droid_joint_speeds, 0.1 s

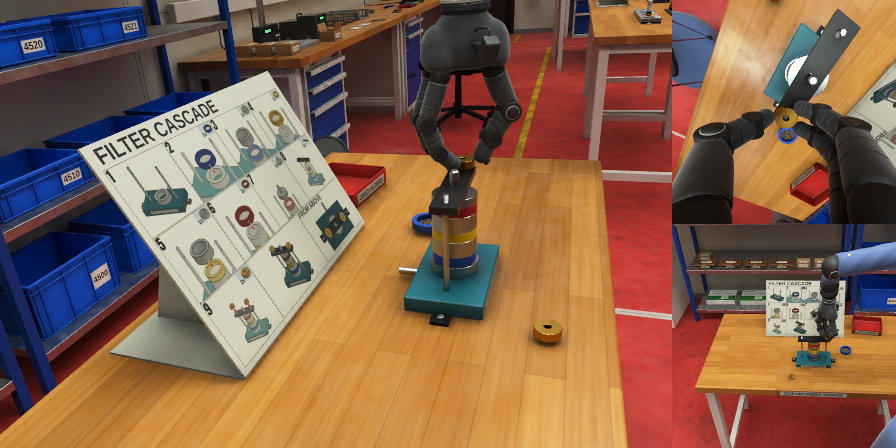R joints 115 30 -114 103 -75 19 163, 769 -134 1011, -1 0 -100, 100 -5 -1, 25, tips 0 -24 176, 15 22 178, -15 24 178. Torso joints 657. Base. Camera 1040 574 1254, -11 -90 -41, -98 16 -9

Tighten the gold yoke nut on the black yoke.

[0.24, -0.07, -0.25, 0.03, 0.20, 0.18, 0.06, 0.78, 0.000, -0.025, -0.001, 0.000, 0.038, 0.000, 0.000, 0.031, 0.001, 0.008, 0.000, 0.000, 0.00]
